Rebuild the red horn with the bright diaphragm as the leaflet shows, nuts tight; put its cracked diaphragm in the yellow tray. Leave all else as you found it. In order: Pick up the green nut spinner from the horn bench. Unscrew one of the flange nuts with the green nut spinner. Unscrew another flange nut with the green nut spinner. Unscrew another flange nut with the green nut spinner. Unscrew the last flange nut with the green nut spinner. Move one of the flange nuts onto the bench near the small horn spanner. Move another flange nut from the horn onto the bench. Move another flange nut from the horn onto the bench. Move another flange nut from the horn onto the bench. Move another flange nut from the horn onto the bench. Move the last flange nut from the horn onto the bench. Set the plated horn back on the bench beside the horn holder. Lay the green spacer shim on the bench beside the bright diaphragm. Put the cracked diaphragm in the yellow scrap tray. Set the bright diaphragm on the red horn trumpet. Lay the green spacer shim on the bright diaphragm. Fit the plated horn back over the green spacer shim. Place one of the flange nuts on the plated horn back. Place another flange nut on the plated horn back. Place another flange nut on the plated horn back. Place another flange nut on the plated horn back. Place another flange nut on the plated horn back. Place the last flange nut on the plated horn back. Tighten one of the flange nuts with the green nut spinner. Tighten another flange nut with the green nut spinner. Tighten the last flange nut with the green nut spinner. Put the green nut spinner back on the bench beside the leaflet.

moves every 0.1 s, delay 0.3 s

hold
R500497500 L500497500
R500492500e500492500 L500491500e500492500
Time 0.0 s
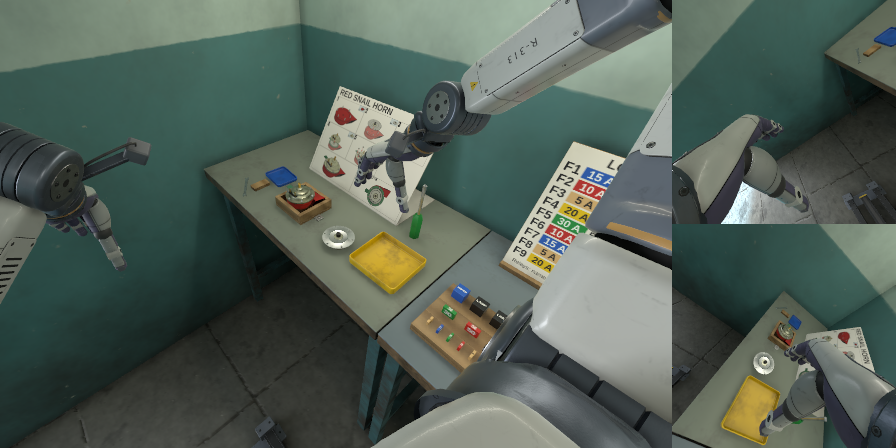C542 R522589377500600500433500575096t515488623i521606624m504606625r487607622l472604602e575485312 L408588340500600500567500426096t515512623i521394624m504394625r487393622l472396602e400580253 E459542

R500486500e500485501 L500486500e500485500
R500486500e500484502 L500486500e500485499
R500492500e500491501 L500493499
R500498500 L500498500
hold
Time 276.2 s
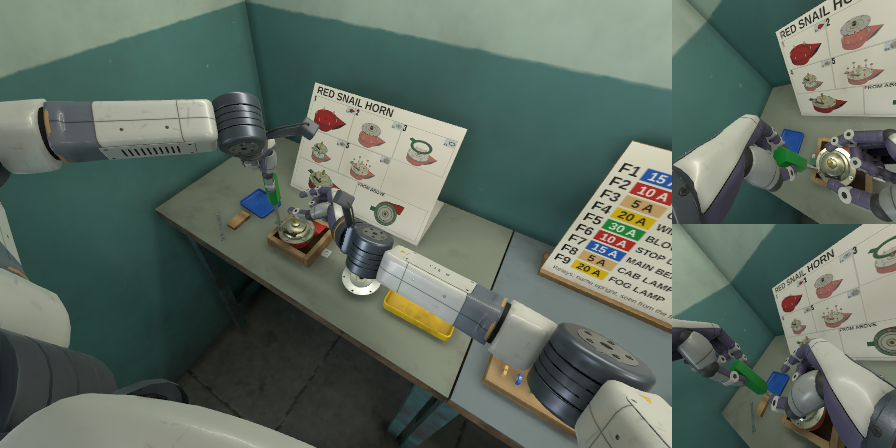C548 R480617375412531536538500593023t515521625i515573626m506544574r490541566l479539560e574597280 L465606381501600500524500403011t515471624i515435625m506455563r490457556l478458551e393545321 E524548

L500500500499453501500e534503519
L500500499499473501500
L500500499499491500500
hold
L500499500500500500500
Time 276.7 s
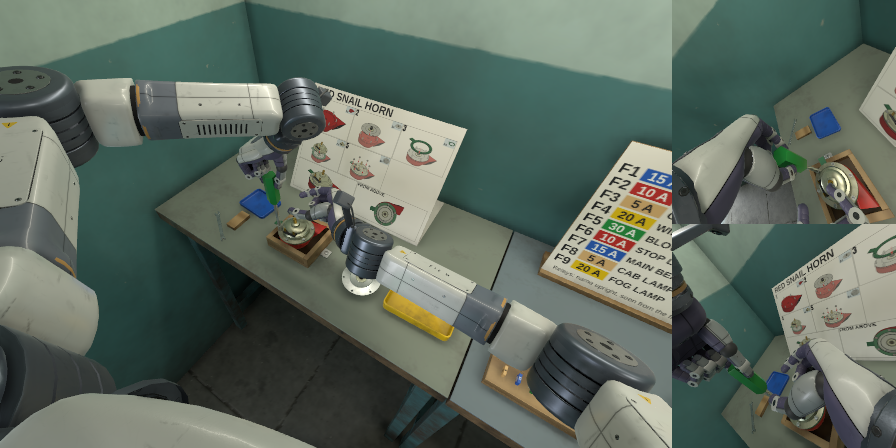C548 R480617375412531536538500593023t515521625i515573626m506544574r490541566l479539560e574597280 L465607381500600500591500458011t515471624i515435625m506455563r490457556l478458551e413545334 E524548

hold
hold
L500500500500504500500
L499500499500508500500
L499500499500510500500
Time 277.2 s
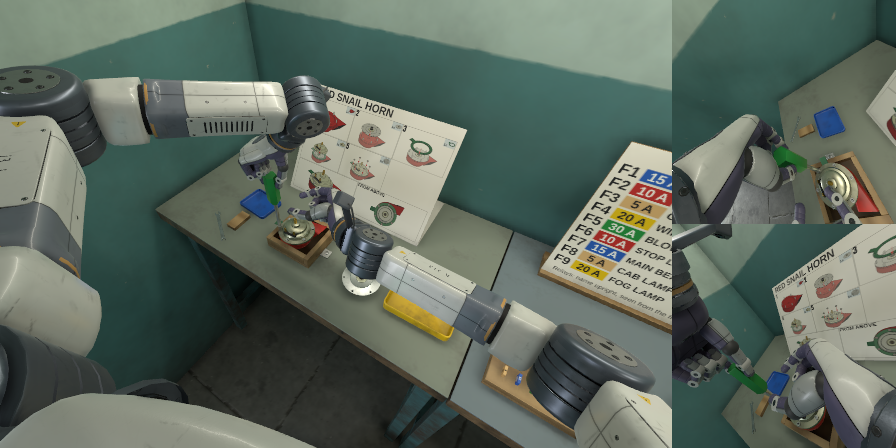C548 R480617375412531536538500593023t515521625i515573626m506544574r490541566l479539560e574597280 L465607381500600500592500461011t515471624i515435625m506455563r490457556l478458551e415545335 E524548

L500500500500509500500
L500499500
L500498500500502500500
L500496500
L500496500
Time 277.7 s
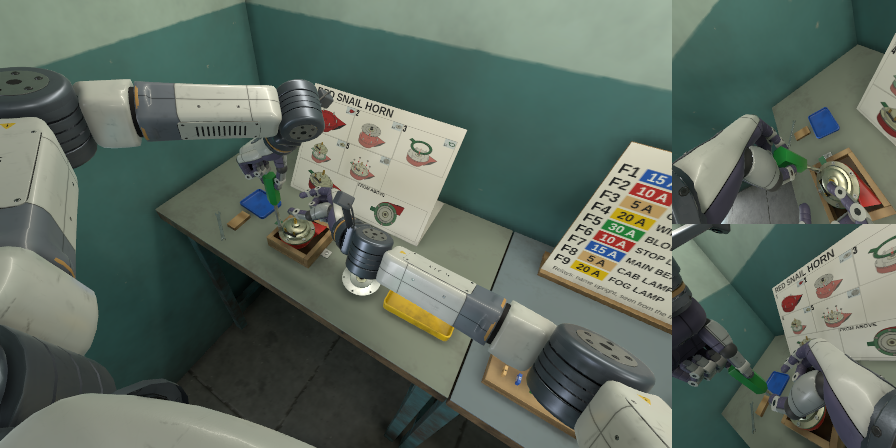C547 R480617375412531536538500593023t515521625i515573626m506544574r490541566l479539560e574597280 L465607381500600500586500449011t515471624i515435625m506455563r490457556l478458551e413545334 E524548

L500497500
hold
hold
hold
L500499499
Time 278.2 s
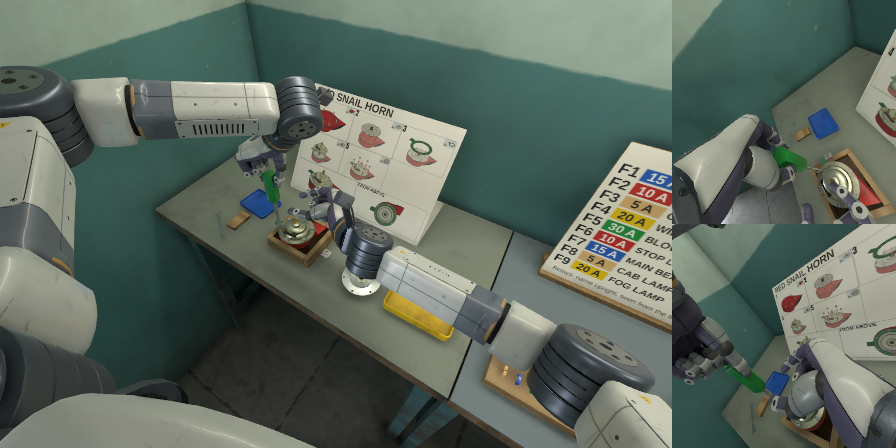C548 R480617375412531536538500593023t515521625i515573626m506544574r490541566l479539560e574597280 L465605381500600500586500448011t515471624i515435625m506455563r490457556l478458551e412545334 E524548

hold
L500499499
hold
L501500500
R501500501
R501500502 L500499500
R502500503 L499498500
L499497500
R502500503 L500495500
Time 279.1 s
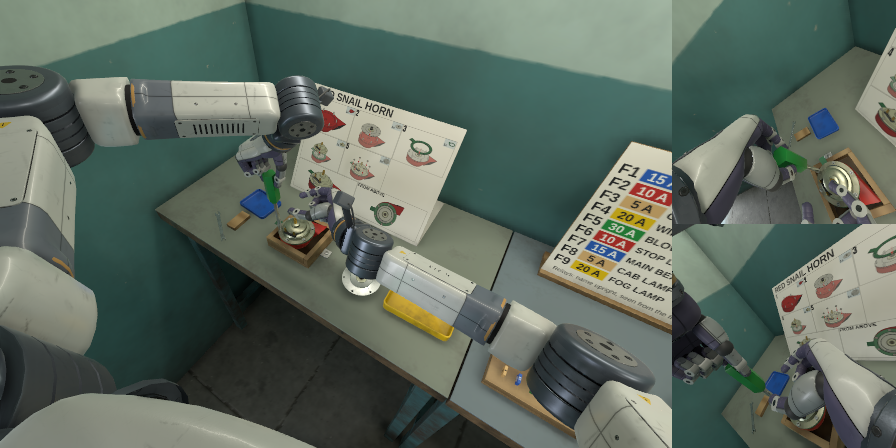C548 R480617375412531536538500593023t515521625i515573626m506544574r490541566l479539560e574597280 L465605381500600500586500448011t515471624i515435625m506455563r490457556l478458551e412545334 E524548

R502500503 L500493500500502500500
R502500504 L499493501500514500500e488493493
R502500504500499500500 L497494502501528500500
R502500504 L496496504501543500500
R502500504 L498498505500553500500
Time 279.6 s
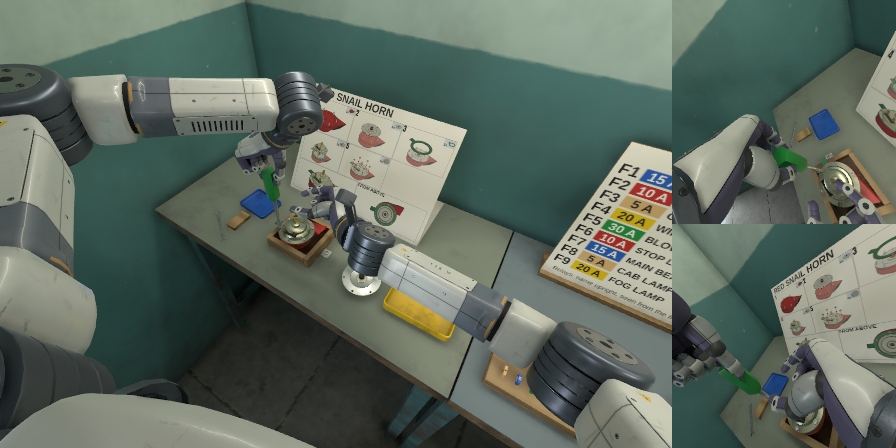C548 R481617376412531536538500593023t515521625i515573626m506544574r490541566l479539560e574597281 L465603381500600500585500447011t515471624i515435625m506455563r490457556l478458551e411544334 E524548

R502500504 L499499505500558500500e459505468
R503500505 L501499506500558500500e463504468
R503500504 L501499505501553499500e471505472
R503500504 L502500505500549499500e480505479
R502499503500499500500 L501500505500545499500e488504487
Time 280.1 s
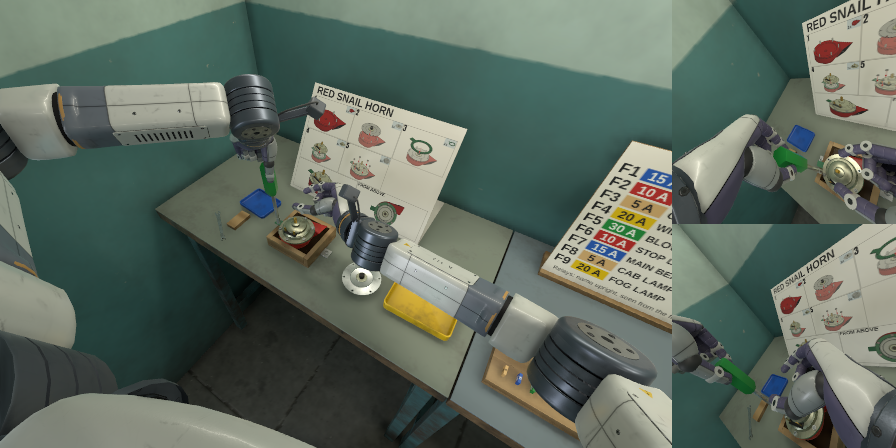C548 R482617378411531535537500593023t515521625i515573626m506544574r490541566l479539560e574595282 L464602383500600500525500403011t515471624i515435625m506455563r490457556l478458551e395544322 E524548

R502500503 L501500505500542499500e495503494
R502500503 L501500504500539499500e500502500
R502501503 L502500504500539499500e505499505
R502500503 L502499504500541499500e510502512
R502500503 L503498504501541499500
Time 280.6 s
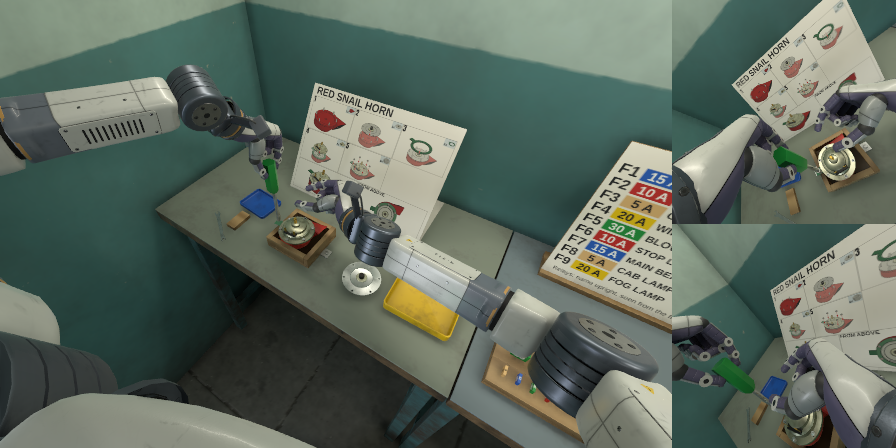C548 R483617380411531534536500593023t515521625i515573626m506544574r490541566l479539560e574594283 L465602385500600500443500418011t515471624i515435625m506455563r490457556l478458551e386546314 E524548

R501500503 L503500503500544500500
R501500503 L504500504500549500500
R502500503 L505500504500553500500
R503500504 L505500504500556500500e549504535
R502500503500499500500 L505500503500558500500e557502535
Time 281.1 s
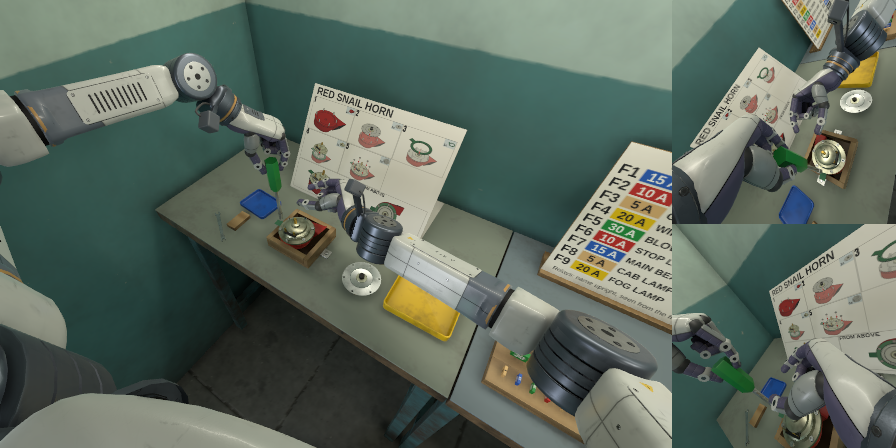C547 R484617382411531534536500593023t515521625i515573626m506544574r490541566l479539560e574593283 L465602387500600500403500476011t515471624i515435625m506455563r490457556l478458551e392547320 E524548

R501499502 L505500503500559500500e564501532
R501500501 L505502502500559501500e567499527
L504502502500556501500e563498520
R501500500 L504502501500552501500e556492513
L503502501500541501500e542487507
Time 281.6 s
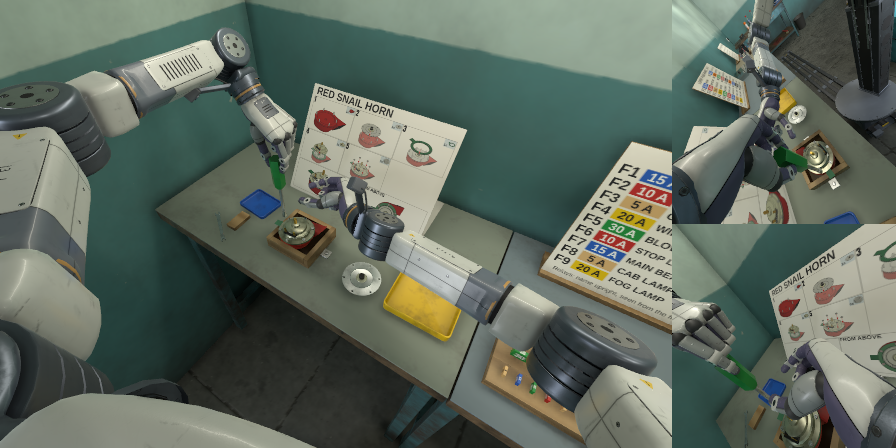C548 R485617383411531533535500594023t515521625i515573626m506544574r490541566l479539560e573592284 L468602389501600499427502568011t515471624i515435625m506455563r490457556l478458551e417549337 E524548

L502500501501529502500e527485503
L500500500501515502500
R499500500 L499500500
hold
hold
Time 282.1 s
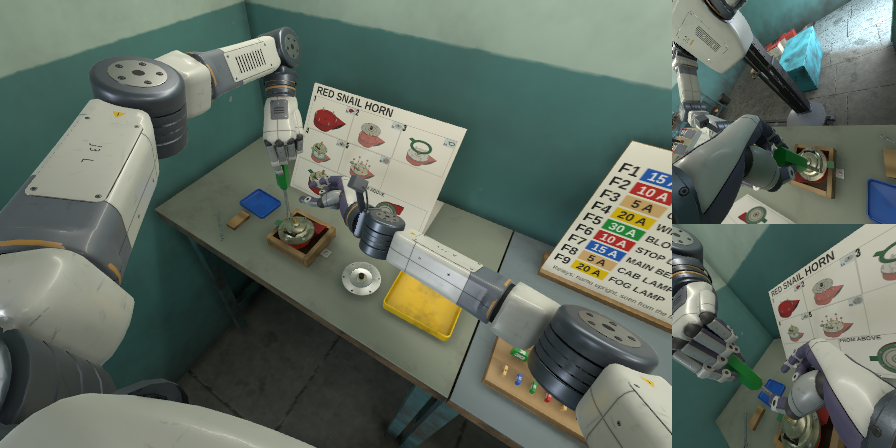C548 R485617384411531533535500594023t515521625i515573626m506544574r490541566l479539560e573592284 L470603389501600499497501600011t515471624i515435625m506455563r490457556l478458551e441545343 E524548

L500500500
L500501500
L500503500
hold
hold
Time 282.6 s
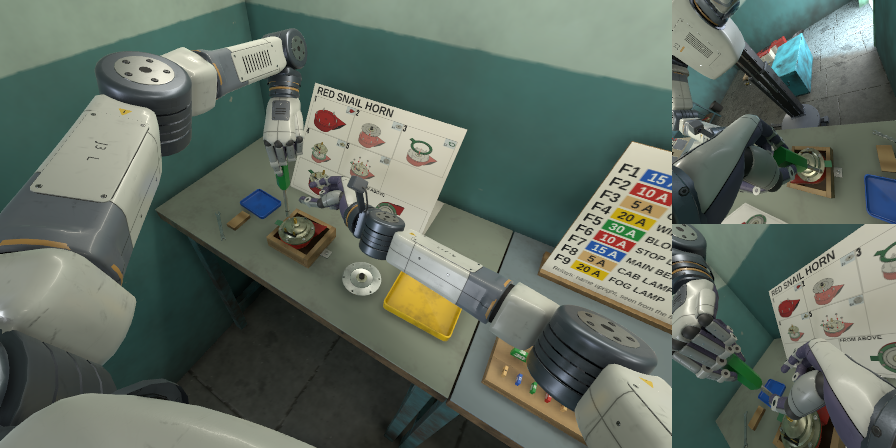C548 R485617384411531533535500594023t515521625i515573626m506544574r490541566l479539560e573592284 L470603389499600499502501600011t515471624i515435625m506455563r490457556l478458551e442545343 E524548

hold
L501500500
L502500499499500499500
L502502499
L501503500500500500500
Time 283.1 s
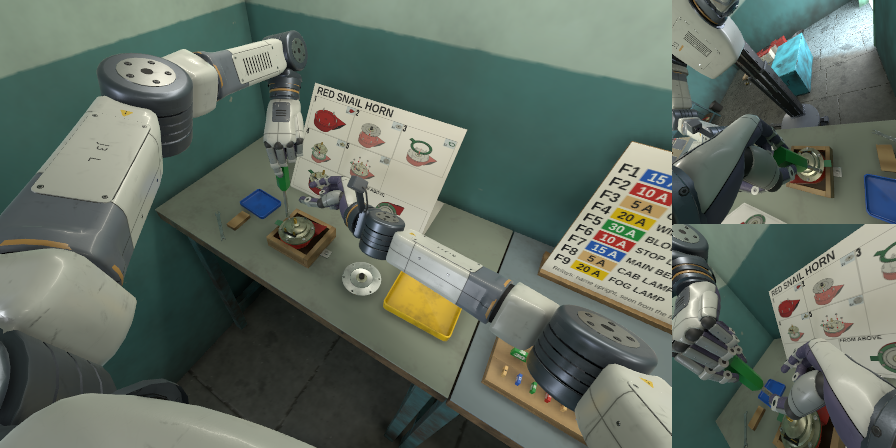C548 R485617384411531533535500594023t515521625i515573626m506544574r490541566l479539560e573592284 L470604389499600499502501600011t515471624i515435625m506455563r490457556l478458551e442545343 E524548

L500504500
L500504500
hold
hold
L500502501t501488497i502513496
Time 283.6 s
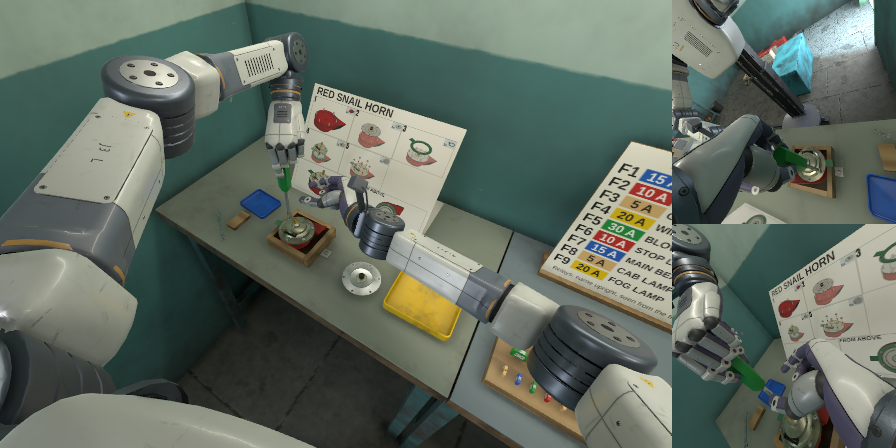C547 R485617384411531533535500594023t515521625i515573626m506544574r490541566l479539560e573592284 L470605389500600499502501600010t515471624i515435625m506455563r490457556l478458551e443546343 E524548

L499499500
L498499501
L497500502
hold
hold
hold
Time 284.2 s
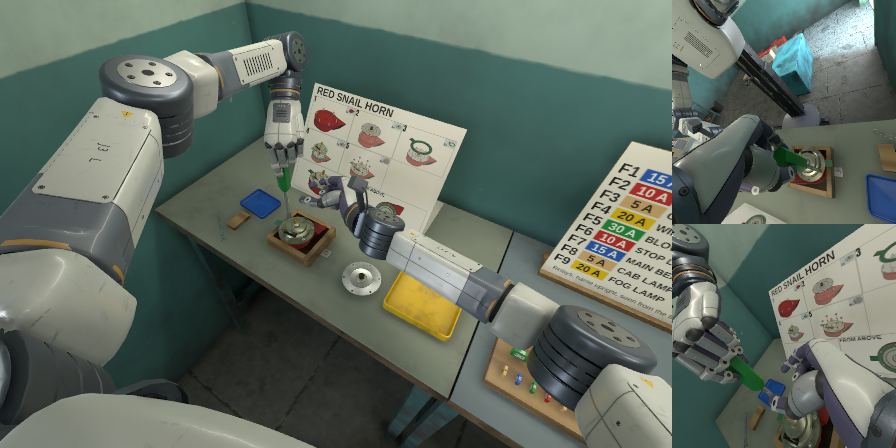C548 R485617384411531533535500594023t515521625i515573626m506544574r490541566l479539560e573592284 L470604389500600499502501600011t515471624i515435625m506455563r490457556l478458551e442546343 E524548

L501499500
L502500500
hold
L501502500
L501502500
L501503499
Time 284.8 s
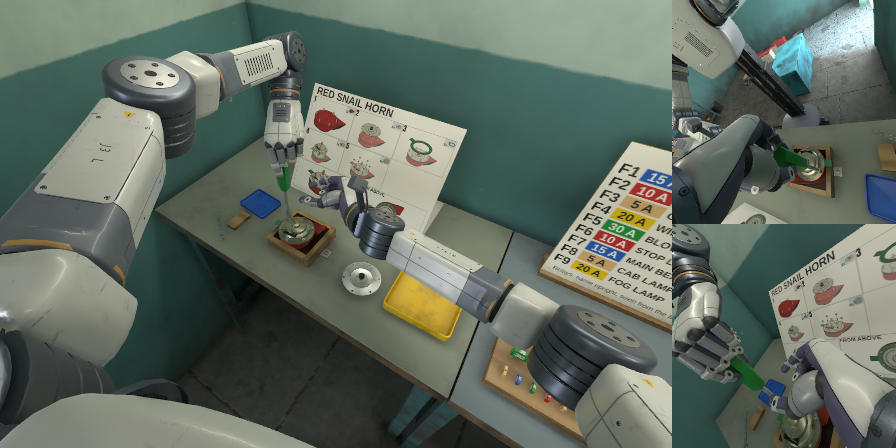C548 R485617384411531533535500594023t515521625i515573626m506544574r490541566l479539560e573592284 L470604390500600499502501600011t515471624i515435625m506455563r490457556l478458551e443546343 E524548

hold
hold
hold
L499499500
L499498501
